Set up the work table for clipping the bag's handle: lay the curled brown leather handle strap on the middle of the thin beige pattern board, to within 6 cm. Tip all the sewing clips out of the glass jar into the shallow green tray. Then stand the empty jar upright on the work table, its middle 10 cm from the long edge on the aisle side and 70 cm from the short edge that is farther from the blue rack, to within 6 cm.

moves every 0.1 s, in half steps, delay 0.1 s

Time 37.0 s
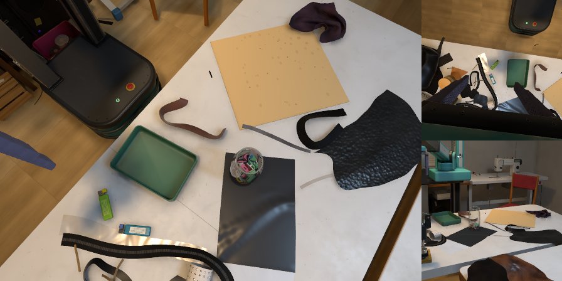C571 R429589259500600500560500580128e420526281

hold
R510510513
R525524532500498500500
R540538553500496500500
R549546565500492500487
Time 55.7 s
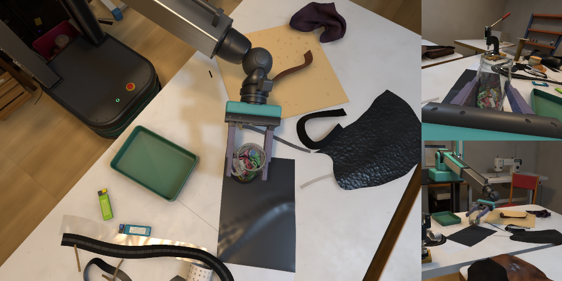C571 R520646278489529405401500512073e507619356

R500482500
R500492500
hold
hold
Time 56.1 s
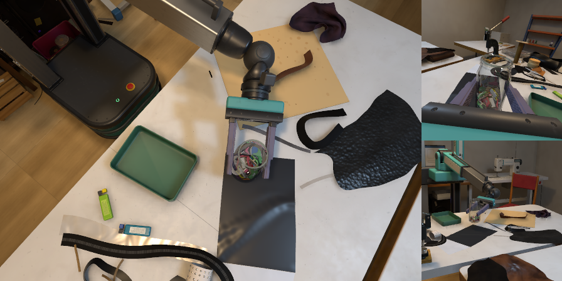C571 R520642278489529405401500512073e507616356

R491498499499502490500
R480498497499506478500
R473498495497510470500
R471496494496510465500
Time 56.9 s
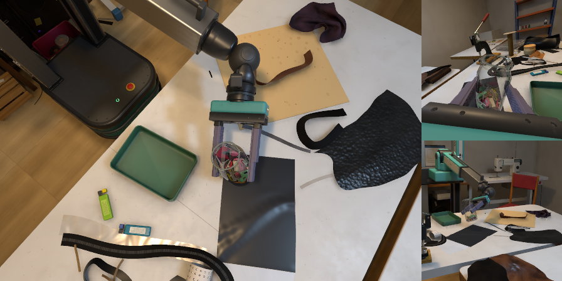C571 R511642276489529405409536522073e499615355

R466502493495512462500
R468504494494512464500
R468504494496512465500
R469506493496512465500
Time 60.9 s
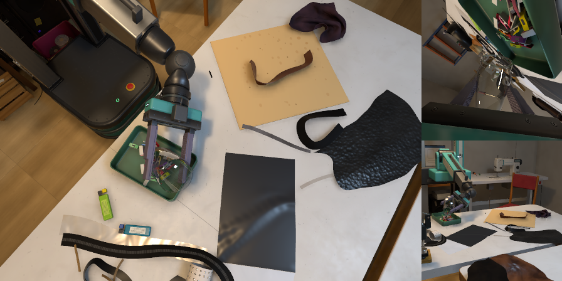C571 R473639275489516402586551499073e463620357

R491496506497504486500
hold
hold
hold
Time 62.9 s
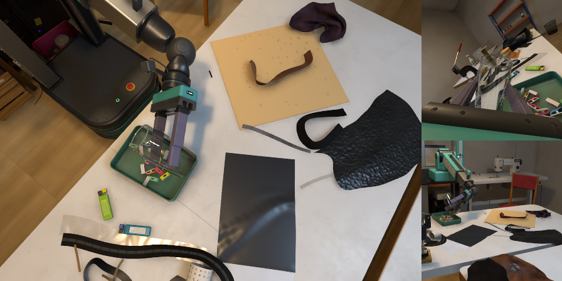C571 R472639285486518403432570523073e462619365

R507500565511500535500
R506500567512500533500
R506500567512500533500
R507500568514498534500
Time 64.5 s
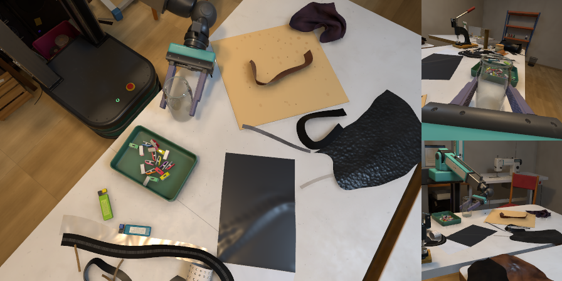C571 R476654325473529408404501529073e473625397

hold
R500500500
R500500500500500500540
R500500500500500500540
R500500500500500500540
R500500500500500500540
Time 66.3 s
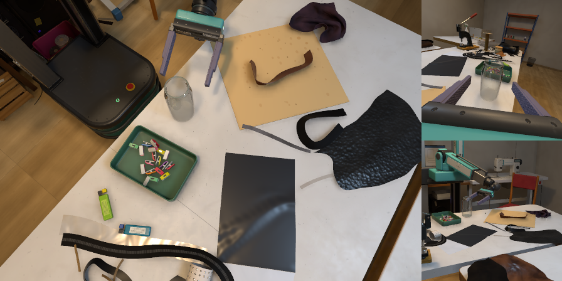C571 R482642345473529408404500528115e478616413

R508438526
R503462511
R501486503
hold
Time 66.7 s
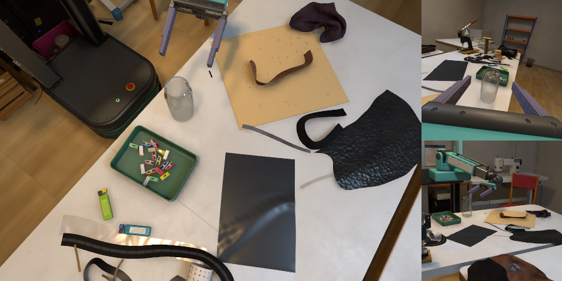C571 R484631350473530408404500529115e479605418

hold
hold
hold
hold
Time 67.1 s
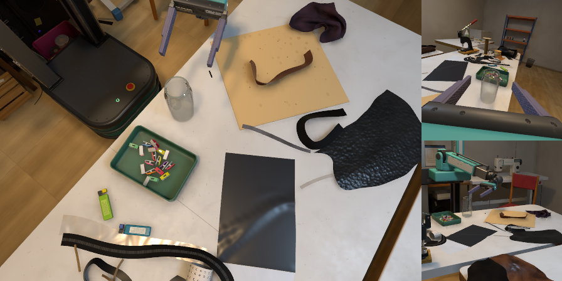C571 R484632350473529408404500529115e479605418

hold
hold
hold
hold
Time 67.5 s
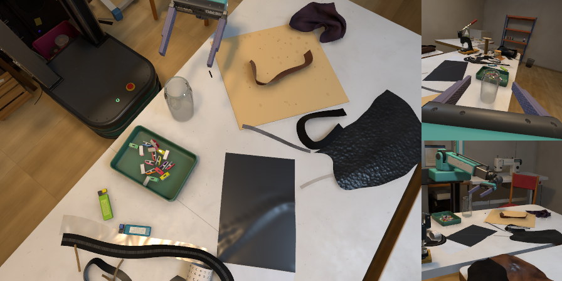C571 R484632350473529408404500529115e479605418

done
